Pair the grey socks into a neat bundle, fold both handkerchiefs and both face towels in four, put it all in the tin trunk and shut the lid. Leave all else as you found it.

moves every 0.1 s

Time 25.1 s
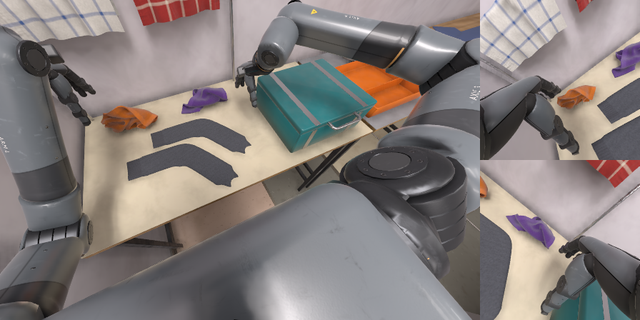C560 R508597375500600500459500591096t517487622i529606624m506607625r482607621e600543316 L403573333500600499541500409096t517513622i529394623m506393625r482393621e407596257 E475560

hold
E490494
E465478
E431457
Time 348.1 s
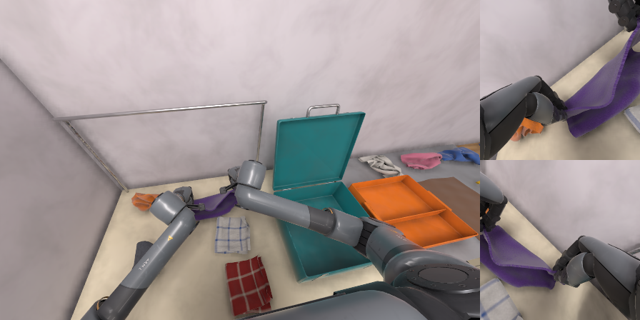C545 R497638348501600500465500594000t515540624i524552625m506552626r487548621e586607287 L450651335500600503518503402000t516461625i524448625m506449625r487452621e416621230 E490545

hold
hold
hold
hold
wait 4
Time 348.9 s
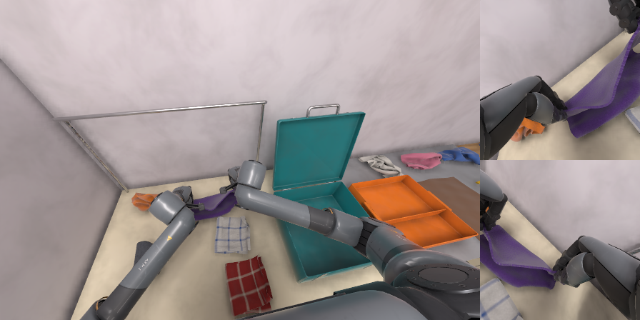C545 R497638348501600500465500594000t515540624i524552625m506552626r487548621e586607287 L450650335500600503518503402000t516461625i524448625m506449625r487452621e416621230 E490545

R500492500501502501500 L497485501501500501500
R501484499503504501500 L494471501502500501500
R501480499503505501500 L493464502503500500500
R501480499503505501500 L493465502503500500500
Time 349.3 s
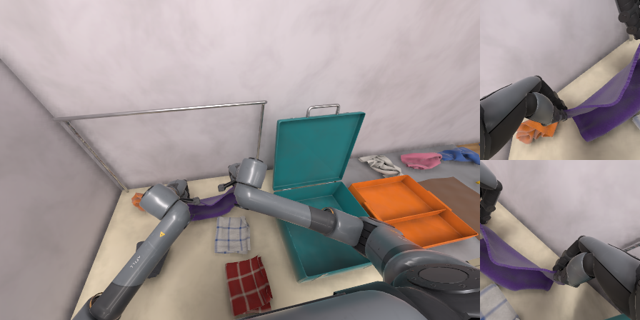C545 R497632348499600503470497595000t515540624i524552625m506552626r487548621e586607287 L448641336499600506518506402000t516461625i524448625m506449625r487452621e415620231 E490545

R500480500503505501500 L493465502
R501480500503504501500 L493465502502500501500e493495512
R501477500503503500500 L494467501502500501500
R501474499503503500500 L495468501502500501500
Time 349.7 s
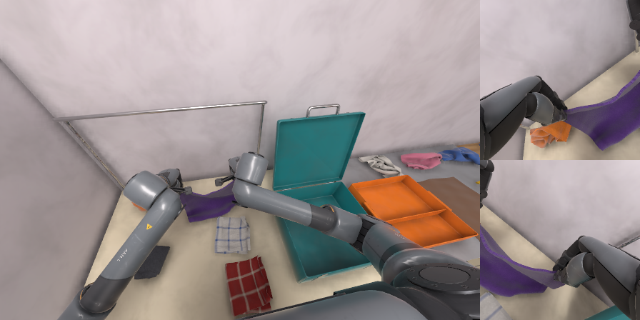C545 R498622348499600508476492597000t515540624i524552625m506552626r487548621e584606289 L445624337498600509518510402000t516461625i524448625m506449625r487452621e412619236 E490545

R500471499 L497469500502500500500
R500471500502502501500 L496468500502500500500
R500471499503502501500e496493511 L497469500502500501500
R500471499503502500500 L496469501502500501500
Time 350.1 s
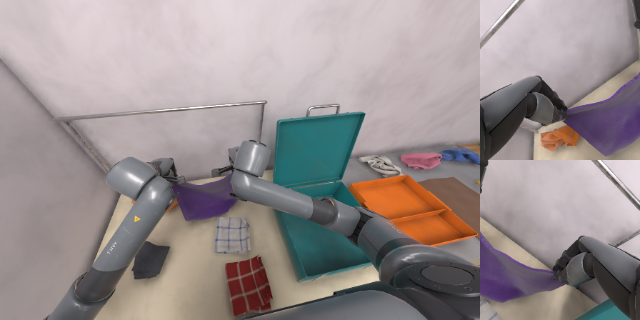C545 R498611348497599511479488597000t515540624i524552625m506552626r487548621e582604292 L444613337498599512518512402000t516461625i524448625m506449625r487452621e412617242 E490545

R500471500503502500500 L497468501502500500500
R500471500503502500500 L496469501503500500500
R500471499503502500500 L496469500
R500473499502501501500 L496471500502500501500
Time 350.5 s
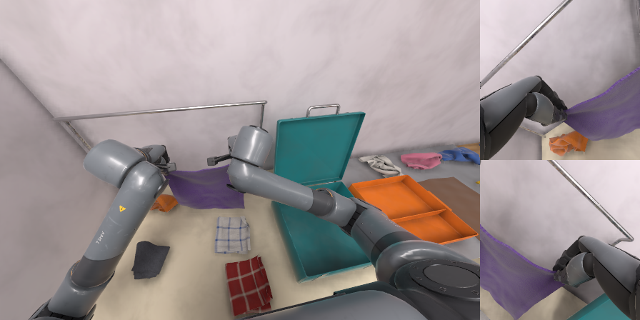C545 R498598348498599516482484597000t515540624i524552625m506552626r487548621e579601297 L442599337497599516518516403000t516461625i524448625m506449625r487452621e411615249 E490545

R500483500 L499481500
hold
hold
hold
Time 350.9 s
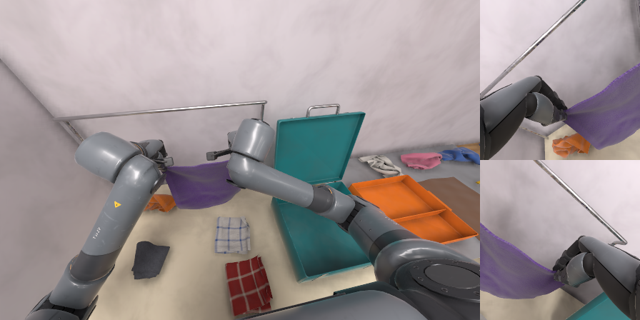C545 R498594348497599517482483597000t515540624i524552625m506552626r487548621e578601299 L442594337497599517517517403000t516461625i524448625m506449625r487452621e411614252 E490545

hold
hold
hold
hold
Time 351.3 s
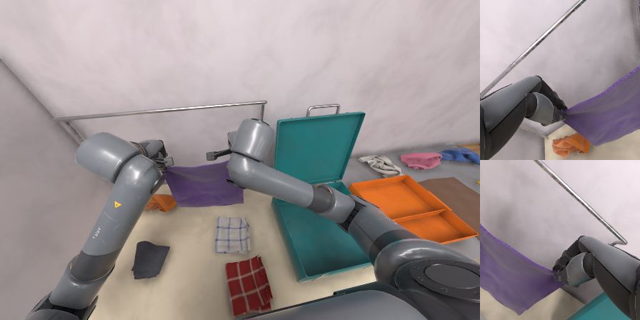C545 R498594348497599517482483597000t515540624i524552625m506552626r487548621e578601299 L442594337497599517517517403000t516461625i524448625m506449625r487452621e411614252 E490545

hold
hold
hold
hold
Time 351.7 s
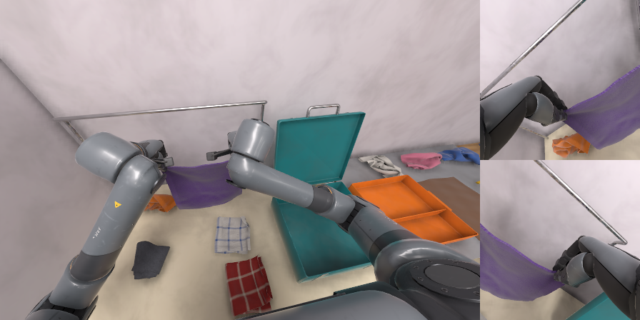C545 R498594348497599517482483597000t515540624i524552625m506552626r487548621e578601299 L442594337497599517517517403000t516461625i524448625m506449625r487452621e411614252 E490545

hold
hold
hold
hold
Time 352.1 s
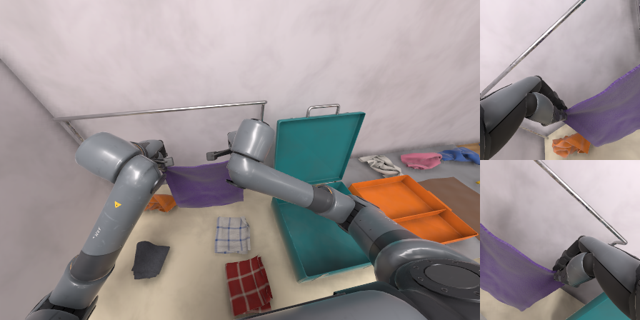C545 R498594348497599517482483597000t515540624i524552625m506552626r487548621e578601299 L442594337497599517517517403000t516461625i524448625m506449625r487452621e411614252 E490545

hold
hold
hold
hold
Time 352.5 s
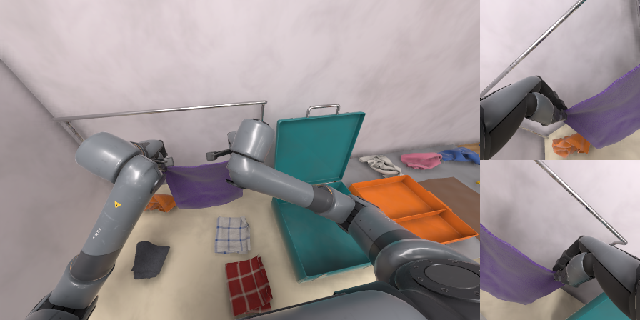C545 R498594348497599517482483597000t515540624i524552625m506552626r487548621e578601299 L442594337497599517517517403000t516461625i524448625m506449625r487452621e411614252 E490545

hold
hold
hold
hold
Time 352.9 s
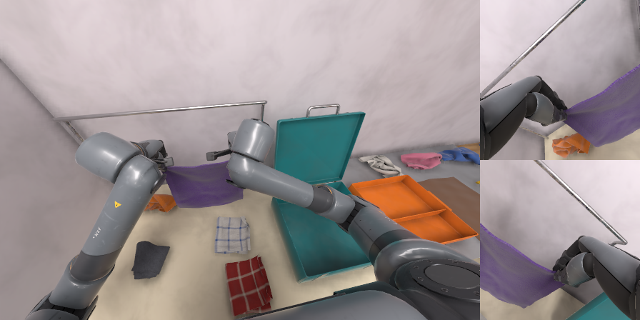C545 R498594348497599517482483597000t515540624i524552625m506552626r487548621e578601299 L442594337497599517517517403000t516461625i524448625m506449625r487452621e411614252 E490545

hold
hold
hold
R502502496498501499500 L501502496498500499500
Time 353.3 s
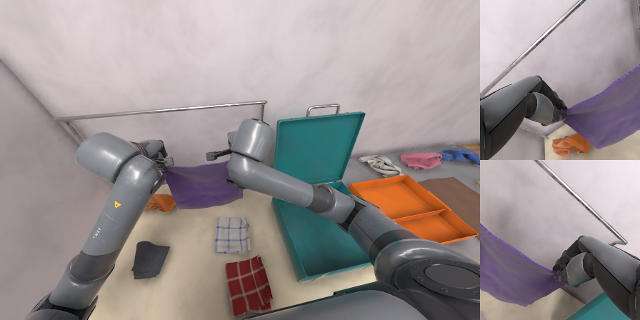C545 R498594348497599516482484597000t515540624i524552625m506552626r487548621e578601299 L442594337497599516517517403000t516461625i524448625m506449625r487452621e411614252 E490545

R504505491495501499500 L502505491495500499500
R504506489494500499500 L503506489494500499500
R504506490494500499500 L503506489494500499500
R505506490494500499500 L503507490494500499500
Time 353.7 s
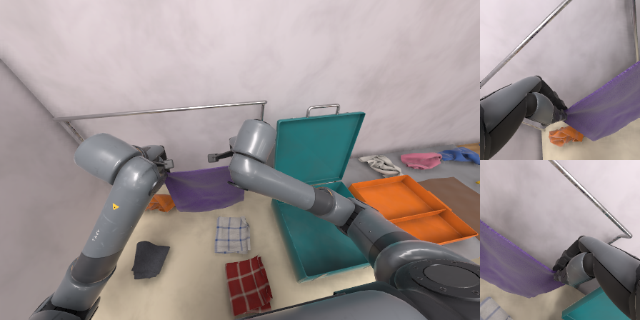C545 R499597343498600508482492598000t515540624i524552625m506552626r487548621e577602298 L443597333499600508518508402000t516461625i524448625m506449625r487452621e412615252 E490545

R504507491494500498500 L503507491494500499500
R502508496 L502508495
R500508501500500500500 L500508501
R500509503 L499509504501500500500
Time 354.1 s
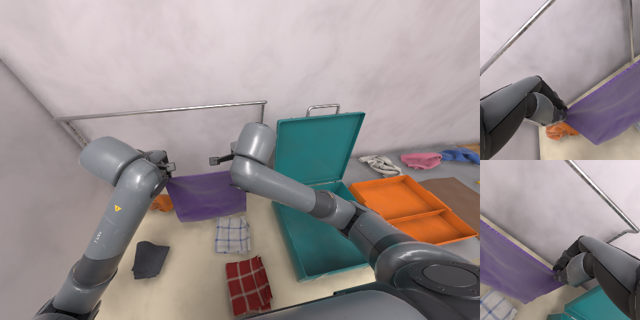C545 R500600342499600504482496598000t515540624i524552625m506552626r487548621e578603296 L443601331499600504518504402000t516461625i524448625m506449625r487452621e413615251 E490545

R500509505501500500500 L499509505
R499509508502500500500e506498499 L498509508502500500500
R498509511502500501500 L498509511
R497509513502500501500 L498509513502500501500
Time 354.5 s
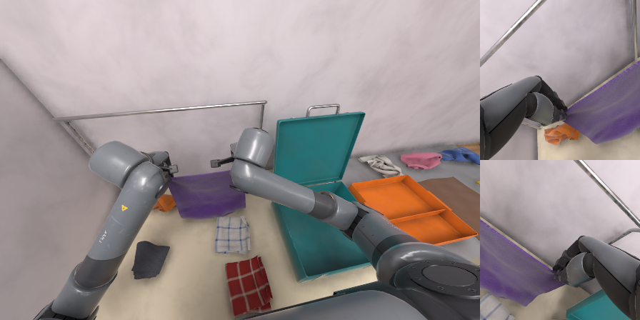C545 R500604346499600506482494598000t515540624i524552625m506552626r487548621e580603295 L443605335499600506518506402000t516461625i524448625m506449625r487452621e413616249 E490545

R498510514503500500500 L497509514503500501500e495498498
R498509514503500500500 L497509513503500500500
R498509513502500501500 L497510513502500500500
R497511514502500501500 L497512514502500501500
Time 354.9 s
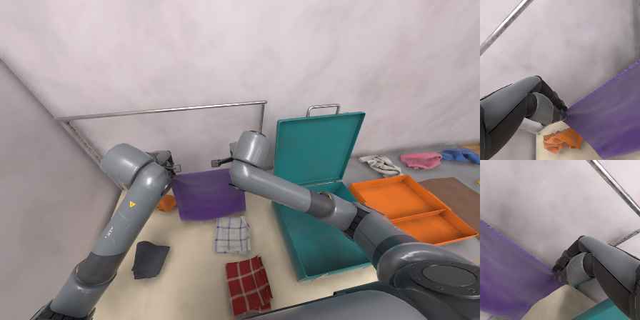C545 R499608352498600510482490598000t515540624i524552625m506552626r487548621e580603295 L442609341498600510518510402000t516461625i524448625m506449625r487452621e411615248 E490545

R497515515502500500500 L497514515502500501500
R497517515502500500500 L497516515502500500500
R498516516502500501500 L497516516502500500500
R498516516502500501500 L497516515502500500500
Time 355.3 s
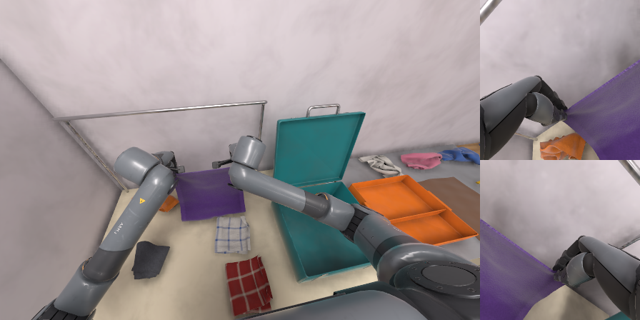C545 R497615359498599512482487598000t515540624i524552625m506552626r487548621e580604294 L440616348498599512517512402000t516461625i524448625m506449625r487452621e412616248 E490545

R497516515 L497516515502500500500
R497516515502500500500 L497517515502500500500
R497516515 L497516516502500500500
R497517516502500501500 L497516516502500500500
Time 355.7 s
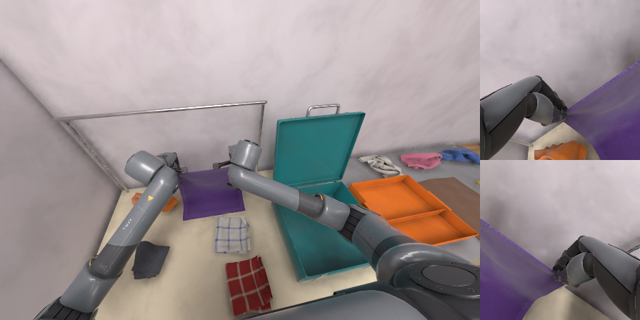C545 R496623365498599514482486597000t515540624i524552625m506552626r487548621e579604294 L439623355498599514517515403000t516461625i524448625m506449625r487452621e412616248 E490545

R497517516 L498516516502500501500
R498517515502500501500 L498517515502500501500
R498515514e498499502 L498516514502500500500
R499510509 L498510509
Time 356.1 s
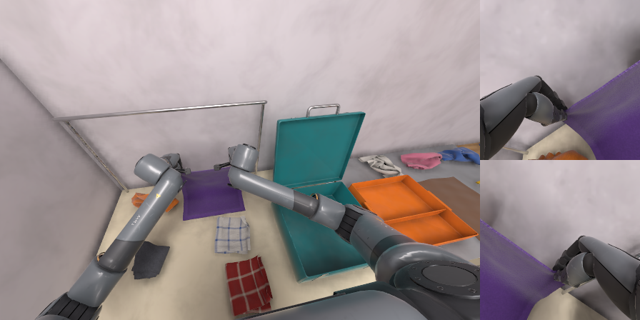C545 R495629371497599516482484597000t515540624i524552625m506552626r487548621e578605295 L438629361497599516517517403000t516461625i524448625m506449625r487452621e413616250 E490545

R499502503501500500500
R500500499
hold
hold
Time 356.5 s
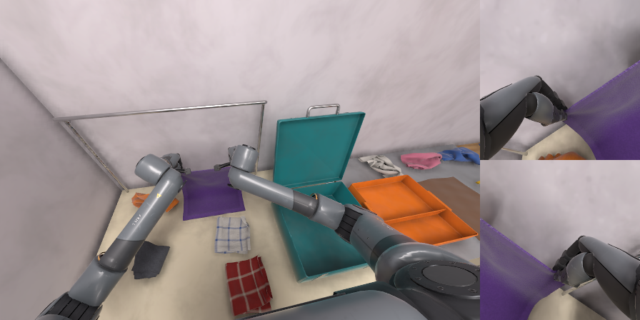C545 R495630372497598517482483597000t515540624i524552625m506552626r487548621e578605295 L438630362497599517517517403000t516461625i524448625m506449625r487452621e414616250 E490545

hold
hold
hold
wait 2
R501505497 L501505496
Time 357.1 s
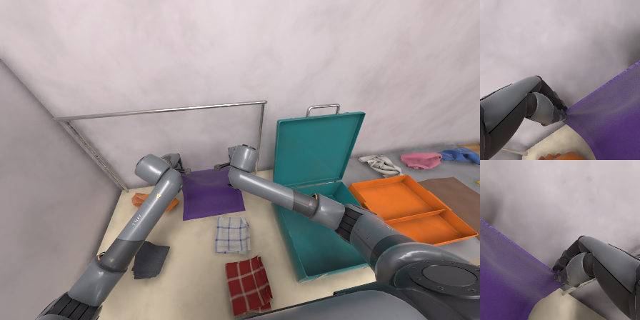C545 R495630372497599517482483597000t515540624i524552625m506552626r487548621e578605295 L438630362497599517517517403000t516461625i524448625m506449625r487452621e414616250 E490545

R501510494 L501511493
R501513492 L501513492
R502512490 L502512491
R503512485501500500500 L503513486501500500500
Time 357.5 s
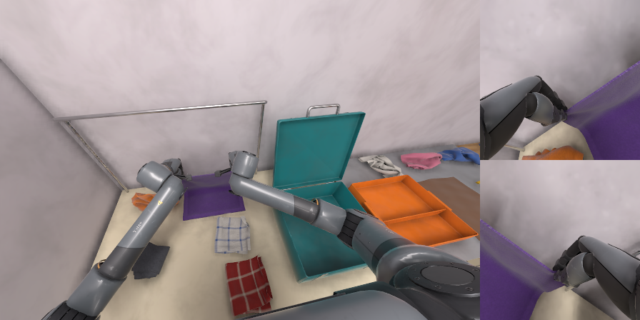C545 R495635369497599517482483597000t515540624i524552625m506552626r487548621e579607292 L439635358497599517517517403000t516461625i524448625m506449625r487452621e414618245 E490545

R504513481503500500500 L504513481503500501500
R504513478504500501500 L504513477504500501500
R504513477504500501500 L504512477504500501500e499503472
R504513478503500501500 L503513479503500501500e499502473
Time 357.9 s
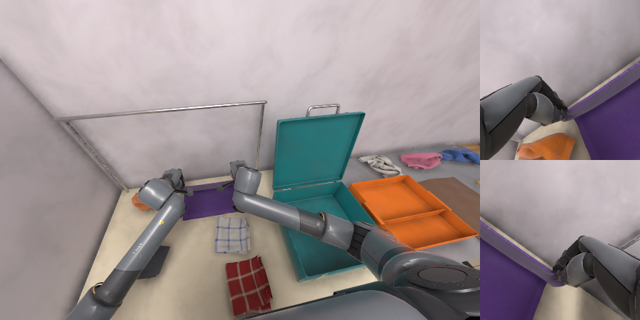C545 R497640360496597522482478596000t515540624i524552625m506552626r487548621e583610284 L440640350496597522517522404000t516461625i524448625m506449625r487452621e414620234 E490545

R504515481503500500500 L503515481503500500500e501502474
R504516482503500500500e509504486 L503516482503500500500e503502474
R503516482503500501500e509503485 L503516482503500501500e504501474
R503516483503500501500e507504484 L503516482503500501500e505500476
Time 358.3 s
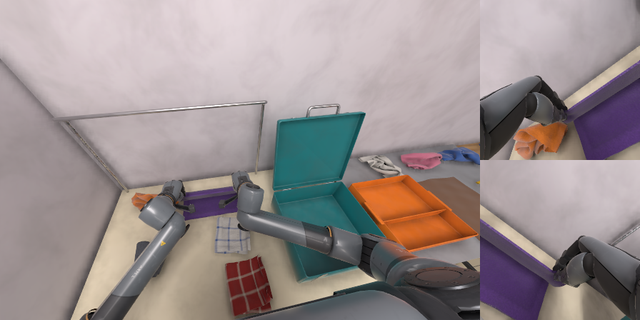C545 R498646353496597526482474595000t515540624i524552625m506552626r487548621e587612277 L441646343496597526517526405000t516461625i524448625m506449625r487452621e415621223 E490545

R503517484504500501500e506504485 L503517484504500501500e506500477
R503518485504501500500 L502518485504500501500e507500478
R503518486503500500500 L502518486503500500500e507500479
R503516488503500501500 L502517488503500500500e508500482
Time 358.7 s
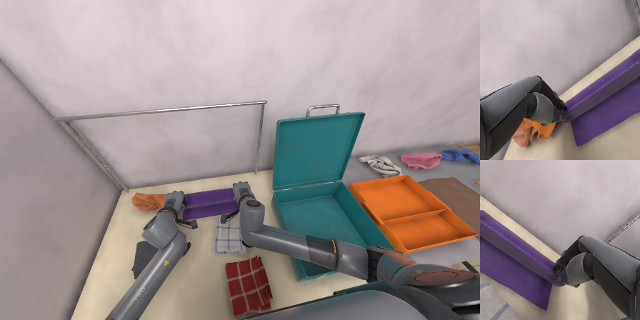C545 R500654346495595531483468593000t515540624i524552625m506552626r487548621e589614271 L443654335494595531516532407000t516461625i524448625m506449625r487452621e418621213 E490545

R502515490503500501500 L502516490503500501500e508500484
R502514491503500501500 L502515491504499501500e509500486
R502514492503500501500 L501514491e509500487
R502512493502500500500 L501512493502500500500
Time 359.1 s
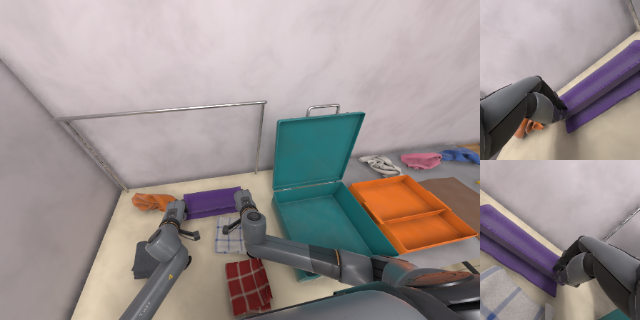C545 R500660342493593536483464592000t515540624i524552625m506552626r487548621e590615267 L443661331493593536517536408000t516460625i524448625m506449625r487452621e422621207 E490545

R501510495501500500500 L501509496
R500508497 L500508497
R501507498 L500507497
R501505498
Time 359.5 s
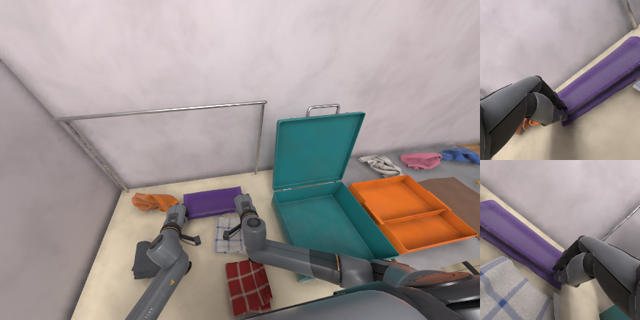C545 R501664340493593537483463591000t515540624i524552625m506552626r487548621e590615265 L444664330494593537517538409000t516460625i524448625m506449625r487452621e424621205 E490545

L500502499
R500500500
hold
hold
hold
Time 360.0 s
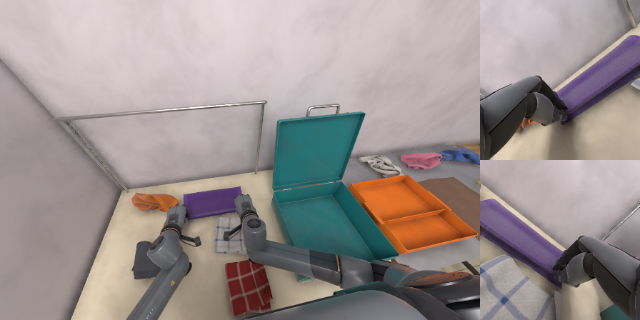C545 R501664340493593537483463591000t515540624i524552625m506552626r487548621e590615265 L444665329494593537517537409000t516460625i524448625m506449625r487452621e424621205 E490545

R500499499498500500500t504519493i499491496m500492496r500501500 L499499499498500500500t502479492i499512495m500506497r500499500
R500499498496500499500t503512496i500495498m500496497r500503500 L500499499496500499500t502487495i499507497m500503498r500498500
R500499499496500499500t502498499i501505500m500505499r499506499 L500499499495500499500t501500498i500496499m500495499r499490501
R500499499496500499500t502500499i500502500m500501498r499506500 L500498499495500499500t500499499i500499499m500499499r500495500
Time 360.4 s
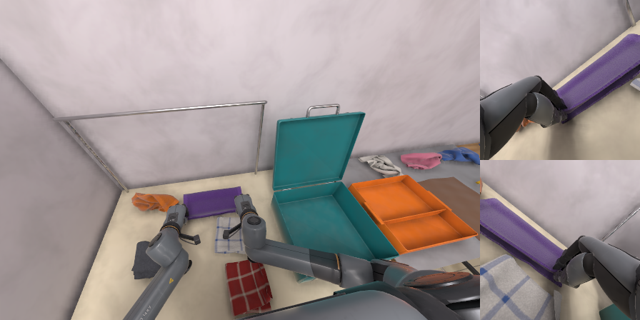C545 R501664339494595532483467593000t516539624i524555625m506555625r487552621e590615265 L444664329494595532517532407000t517461624i524445625m506446624r487447621e422620206 E490545

R501499499495500499500t502494500i501507500m500506499r499509500 L501498498496500499500t500505499i501494499m500493499r499493500
R501499498495500499500t501496500i500504500m500503499r500505500 L501499498496500499500t500503500i500497499m500496500r500497499
R500498498496500499500t501492500i501509500m500508500r499508500 L500499498495500500500t501509500i501491499m500490500r499492500
R500497498495500499500t500490500i501510500m500510500r499509500 L500497499495500500500t500511500i501489500m500489500r499492500
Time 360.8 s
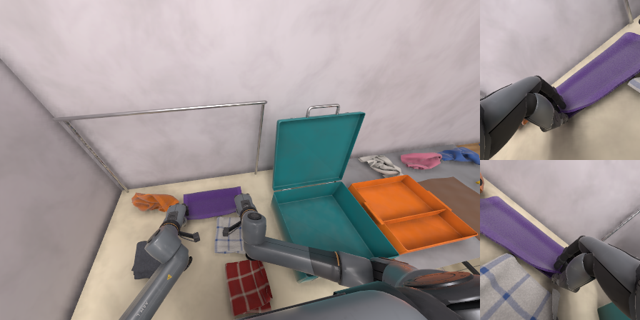C545 R501664338496597525482474595013t517532623i525562625m506561625r486561621e590615266 L444664328495597525517526405012t517467624i525439624m506438624r486440621e420620208 E490545

R500490500493500499500r499509500 L500490500494500499500m500491500r499491500
R500482500492500498500 L500481500492500498500r499493500
R500478500491500498500 L500478500490500498500t500502500
R500479500491500498500e499496514 L501479500491500498500
